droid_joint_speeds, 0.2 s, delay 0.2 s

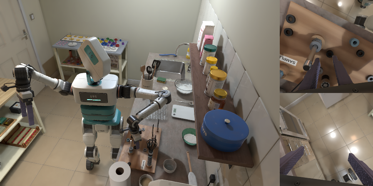R joints 154 40 -120 79 -58 97 -103, 486 -280 409, 34 0 -94, -66 -71 -25, 128. L joints 122 66 -123 120 97 -88 -16, 370 335 66, -5 12 -99, -91 -41 0, 36. Torso joints 385. Base. Camera 1213 342 1193, -79 0 -61, -3 100 4

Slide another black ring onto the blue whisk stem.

[0.00, 0.00, 0.00, 0.00, 0.00, 0.00, 0.00, 0.00, -0.11, 0.08, -0.04, 0.03, -0.12, 0.16, -0.04, 0.72, 0.000, 0.000, 0.000, 0.00]
